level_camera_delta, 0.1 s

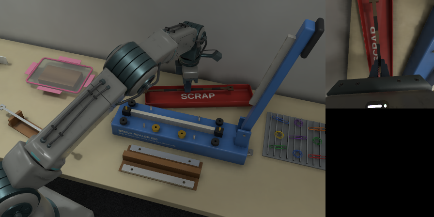R 102 892 887, 2 100 0, 6 0 -100, 7. Base. Camera 951, 1 75 66, 100 -2 0

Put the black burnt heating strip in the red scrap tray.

R493531500500500500497 B500500500
